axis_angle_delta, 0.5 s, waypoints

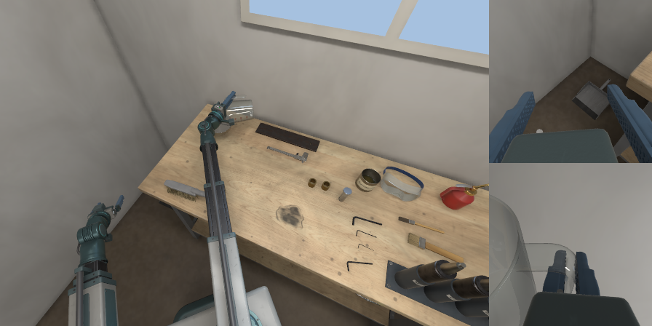R 946 -452 218, 66 -74 9, -12 2 99, 10. L 667 201 59, 82 4 -58, 4 -100 0, 80. Camera 82 -222 921, 54 -17 -82, -34 -94 -3

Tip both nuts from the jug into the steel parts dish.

right position: 2.2 2.2 0.2; rotation: -0.71 0.70 -0.10 10.2; gripper: 0.0
left position: 0.0 0.0 0.0
